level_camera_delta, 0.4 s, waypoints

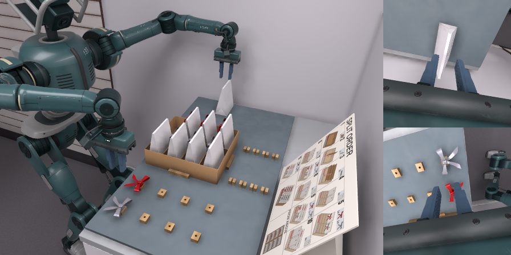R -208 590 683, -1 100 0, -92 -1 39, 24. L 163 582 1306, -1 100 -1, -92 0 39, 30. Base. Camera 778, 1 55 83, 100 -1 0

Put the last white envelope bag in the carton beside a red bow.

R500500500500500500500 L508508511501500499500
